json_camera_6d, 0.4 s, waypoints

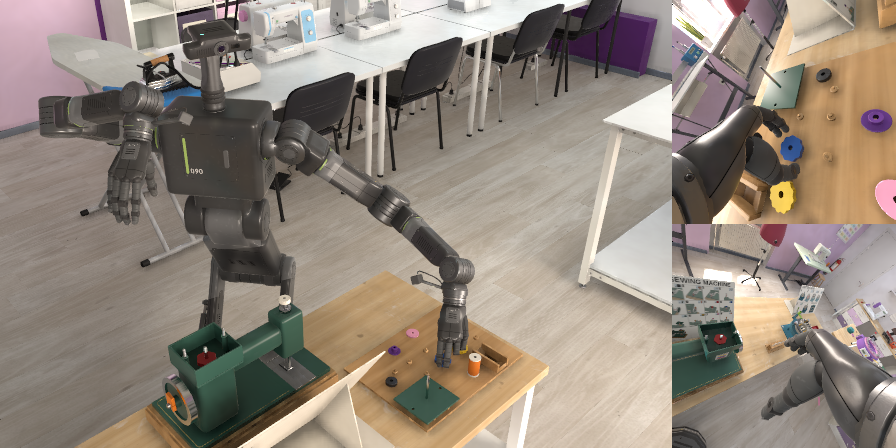R -413 -41 1495, 1 85 52, -17 52 -84, 96, tips 15 -12 123, 21 106 124, 4 106 125, -13 107 122, -28 104 102. L 281 339 1816, 1 85 52, 18 -52 84, 52, tips 15 -13 124, 24 -81 126, 6 -81 125, -10 -40 66, -21 -39 59. Base. Camera 1280, -1 -85 -52
{"right": {"position": [-0.413, -0.041, 1.495], "rotation": [0.986, 0.078, -0.147, -0.167, 0.519, -0.839], "gripper": 0.096, "thumb": [0.015, -0.012, 0.123], "index": [0.021, 0.106, 0.124], "middle": [0.004, 0.106, 0.125], "ring": [-0.013, 0.107, 0.122], "little": [-0.028, 0.104, 0.102]}, "left": {"position": [0.281, 0.339, 1.816], "rotation": [-0.984, -0.085, 0.153, 0.175, -0.518, 0.837], "gripper": 0.052, "thumb": [0.015, -0.013, 0.124], "index": [0.024, -0.081, 0.126], "middle": [0.006, -0.081, 0.125], "ring": [-0.010, -0.040, 0.066], "little": [-0.021, -0.039, 0.059]}, "base": [0.000, 0.000, 0.000]}

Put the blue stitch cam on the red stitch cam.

{"right": {"position": [-0.413, -0.041, 1.495], "rotation": [0.986, 0.079, -0.147, -0.167, 0.518, -0.839], "gripper": 0.096, "thumb": [0.015, -0.012, 0.123], "index": [0.021, 0.106, 0.124], "middle": [0.004, 0.106, 0.125], "ring": [-0.013, 0.107, 0.122], "little": [-0.028, 0.104, 0.102]}, "left": {"position": [0.281, 0.350, 1.822], "rotation": [-0.985, -0.084, 0.154, 0.175, -0.517, 0.838], "gripper": 0.053, "thumb": [0.015, -0.013, 0.124], "index": [0.024, -0.081, 0.126], "middle": [0.006, -0.081, 0.125], "ring": [-0.010, -0.040, 0.066], "little": [-0.021, -0.039, 0.060]}, "base": [0.000, 0.000, 0.000]}
